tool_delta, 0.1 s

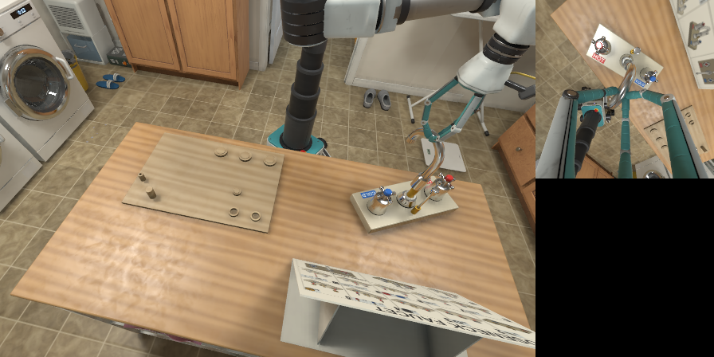R 427 444 463, -5 100 -2, -96 -5 -29, 11, tips 0 -21 199, 4 5 197, -6 5 197. Base. Camera 698, 4 81 59, 100 -5 0

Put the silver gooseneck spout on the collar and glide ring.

R502498501500500500520t500542481i490472490m508473491 B500500500
